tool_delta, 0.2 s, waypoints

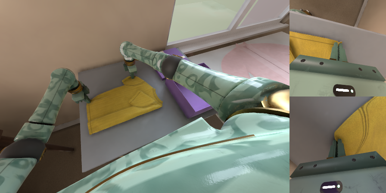R -90 519 497, 0 100 -1, 36 -1 -93, 3. L -350 519 295, 0 100 1, -36 0 93, 3. Base. Head -25 58. Camera 534, 0 85 53, 100 0 0

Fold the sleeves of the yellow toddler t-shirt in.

R501500503500500500498 L500501504500500500499 B500500500
